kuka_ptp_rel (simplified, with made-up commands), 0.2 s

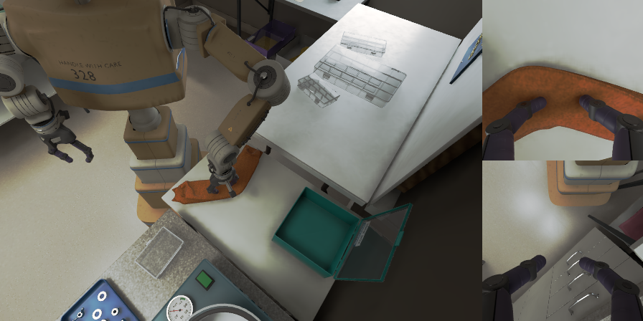R joints 114 12 -106 132 -70 5 121, 278 -134 178, 9 -1 -100, 5 100 0, 42, tips 0 -30 146, 0 29 146. L joints 91 44 -124 102 -58 -2 -99, 334 326 18, -8 -3 -100, 43 -90 0, 42, tips 0 30 146, 0 -29 146. Torso joints 535. Base. Camera 716 365 842, -52 4 -86, 6 100 0

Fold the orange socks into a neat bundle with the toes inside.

R: GRIP(42.1)
L: PTP_REL {A1 -0.02, A2 -0.13, A3 0.04, A4 -0.09, A5 -0.02, A6 0.04, A7 0.06}
L: GRIP(28.3)
L: SET_thumb({thumb_x 0.0, thumb_y -8.4, thumb_z 0.8})
L: SET_index({index_x 0.0, index_y 8.9, index_z 0.4})
